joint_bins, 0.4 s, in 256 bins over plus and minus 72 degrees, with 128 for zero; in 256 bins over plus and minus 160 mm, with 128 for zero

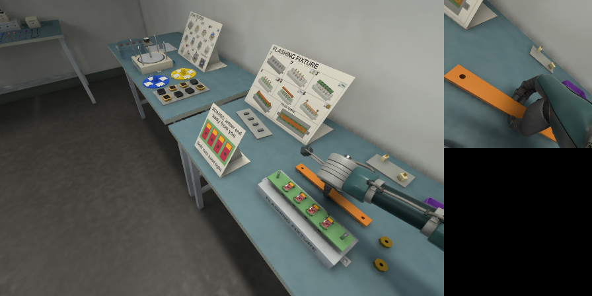R joints 74 35 -95 94 36 -81 99, 612 -130 23, 3 -2 -100, 86 -52 3, 27, tips 15 26 124, 24 68 125, 6 68 125, -10 42 56, -22 41 52. Torso joints 672. Base. Camera 126 33 595, 63 31 -71, 44 -90 0

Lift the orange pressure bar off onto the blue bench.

128 128 128 128 128 128 128 87 127 120 129 128 134 129 128 133 129 128 128 128 128 128 128 128 128 128 128
